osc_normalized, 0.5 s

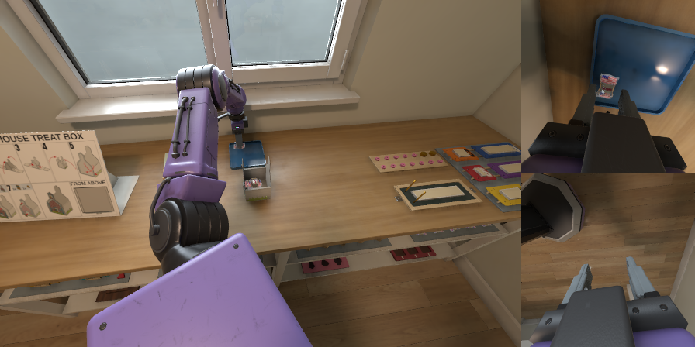R 390 -286 218, 0 0 -100, 94 -34 0, 60. L 384 714 51, 0 0 -100, -41 -91 0, 40. Base. Head 58 49. Camera 92 66 623, 35 56 -75, 84 -54 0

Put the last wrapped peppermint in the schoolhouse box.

[0.000, 0.000, 0.000, 0.000, 0.000, 0.000, -0.27, -0.002, 0.003, -0.120, 0.000, 0.000, 0.000, 0.16, 0.000, 0.000, 0.000, 0.000, 0.000]
